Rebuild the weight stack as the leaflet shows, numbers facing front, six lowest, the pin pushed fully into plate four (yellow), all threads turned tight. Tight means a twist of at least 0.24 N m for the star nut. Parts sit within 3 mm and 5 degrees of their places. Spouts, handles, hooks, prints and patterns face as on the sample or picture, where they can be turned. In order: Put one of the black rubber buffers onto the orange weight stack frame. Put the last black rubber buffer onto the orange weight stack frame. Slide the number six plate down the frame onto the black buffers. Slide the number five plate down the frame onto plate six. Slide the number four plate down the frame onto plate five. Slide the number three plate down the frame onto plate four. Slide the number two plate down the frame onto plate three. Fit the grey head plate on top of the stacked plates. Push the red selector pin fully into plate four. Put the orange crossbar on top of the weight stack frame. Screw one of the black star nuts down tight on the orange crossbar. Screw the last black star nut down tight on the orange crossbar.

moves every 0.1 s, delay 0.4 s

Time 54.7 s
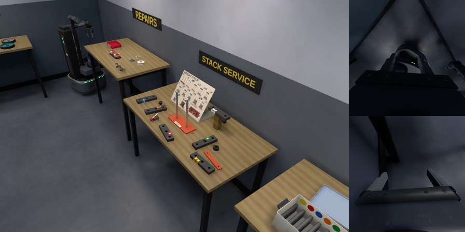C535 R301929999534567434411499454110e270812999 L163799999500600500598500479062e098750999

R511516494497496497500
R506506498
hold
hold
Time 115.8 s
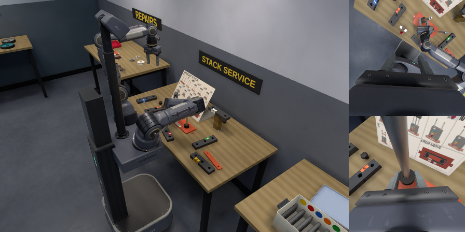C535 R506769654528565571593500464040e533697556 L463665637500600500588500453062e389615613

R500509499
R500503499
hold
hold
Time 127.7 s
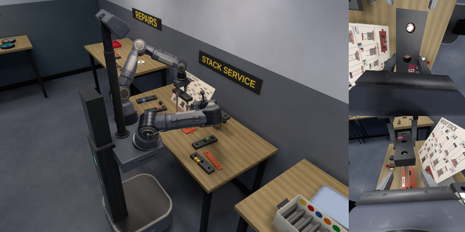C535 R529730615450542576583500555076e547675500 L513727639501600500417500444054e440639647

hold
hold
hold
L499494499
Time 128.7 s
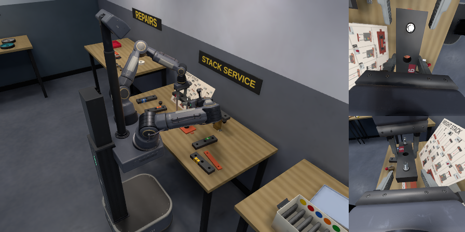C535 R524730622450542576583500555076e547675505 L513733639501600500417500444054e442641648

R496499503
R493499508
R488499515
R484499521
R484499521e500504521
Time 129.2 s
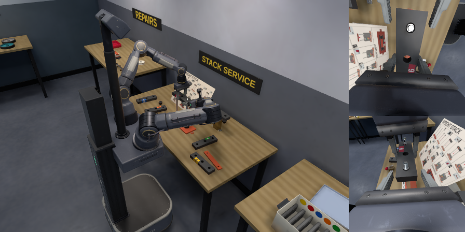C535 R524730621450542576583500555076e547675505 L513733639501600500417500444054e442641648

R486499519e500506518
R490499513e499503514
R492499508e499501511
R496499504
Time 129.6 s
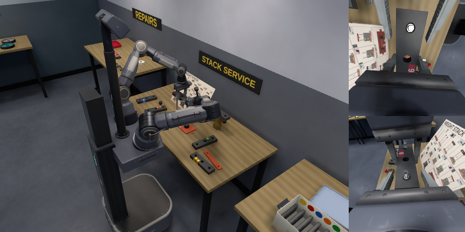C535 R520730629450542576583500555076e547675511 L513733639501600500417500444054e442641648

hold
hold
R499498499500500500468
hold
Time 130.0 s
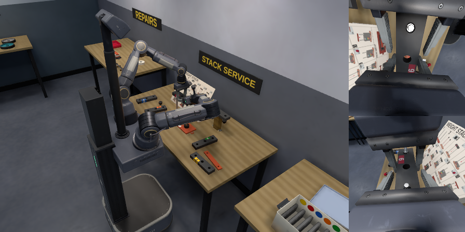C535 R516730634450542576583500555076e547676517 L513733639501600500417500444054e442640648

R499499499
hold
hold
hold
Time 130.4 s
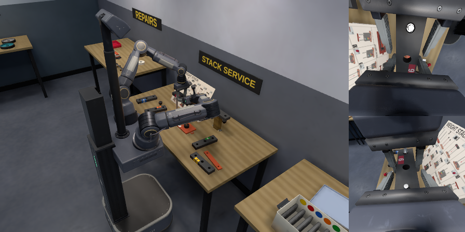C535 R516730634450542576583500555076e547676517 L513733639501600500417500444054e442640648

hold
hold
L499499499500500500522
hold
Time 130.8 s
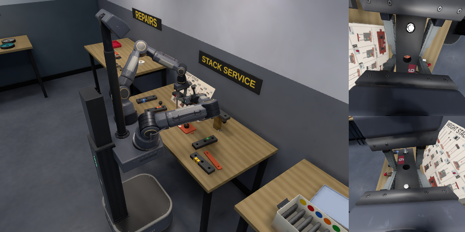C535 R516730634450542576583500555054e547676517 L513733639501600500417500444054e442640648

hold
hold
L499496499500500500500
hold
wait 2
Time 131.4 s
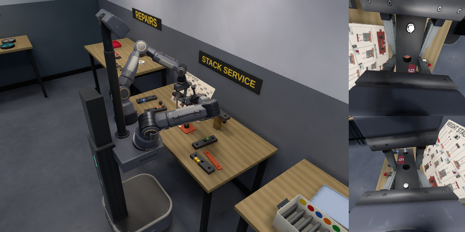C535 R516731634450542575583501555054e547676517 L513733639501600499417500444054e442641648

R499498499 L498498499
R499504498 L498493499
R500516498 L499485499
R500529498 L499474500
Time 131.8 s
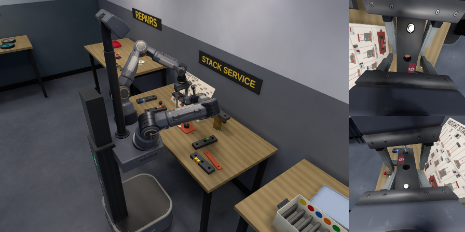C535 R516732634450544575583500555054e547675518 L513732639501600499417500444076e442640648

R499539499 L499467500
R499543499 L499466499
R500545498 L499471498
R499546498e500547500 L499480499e498499499
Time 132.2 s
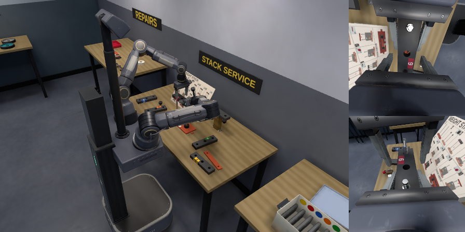C535 R516737634450544575583500555054e547678518 L513728639501600499417500444076e441639647

R499546498 L499488499
R499543499
R499538498
R498530498
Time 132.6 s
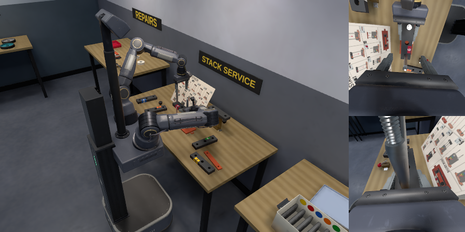C535 R516758634450544575583500555054e548693521 L513716639501600499417500444076e437635645

R499519498
R499510499
R500504499
hold
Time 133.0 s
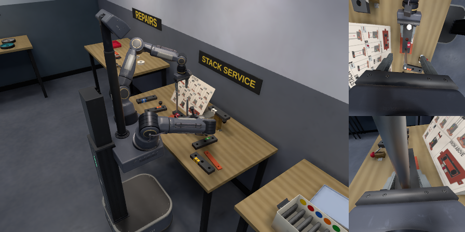C535 R516777634450544575583500555054e546710523 L513714639501600499417500444076e436635645

hold
hold
R499502498
hold
